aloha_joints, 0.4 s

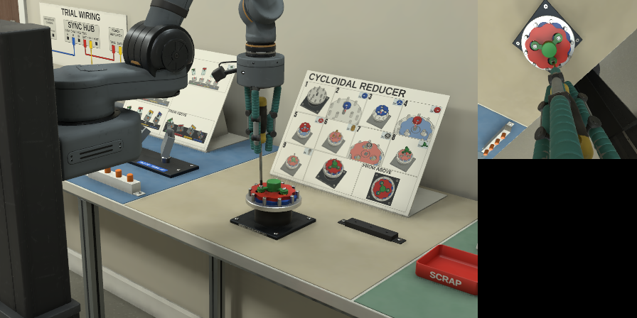R joints 23 -17 19 137 -9 28 -8, 455 -92 186, 0 -1 -100, -7 -100 1, 26. Torso joints 891. Base. Camera -650 -1079 655, 69 65 -32, 69 -72 1
[0.401, -0.288, 0.327, 2.392, -0.151, 0.491, -0.147, 0.20, 0.891, 0.000, 0.000, 0.000]

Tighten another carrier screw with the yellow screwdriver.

[0.248, -0.045, 0.329, 2.404, -0.131, 0.465, 0.724, 0.00, 0.891, 0.000, 0.000, 0.000]
